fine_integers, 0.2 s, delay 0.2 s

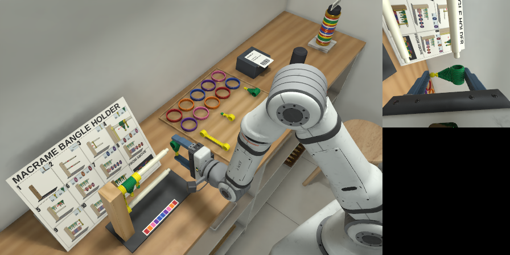R 546 244 204, 97 22 -15, 16 -3 99, 76. Base. Camera 15 547 1015, 54 -36 -76, -56 -83 0
54592,24441,20392,12511,14626,13265,7559,0,0,0

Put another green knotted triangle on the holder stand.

54426,25559,20458,11860,15060,13468,6574,-2,2,-2
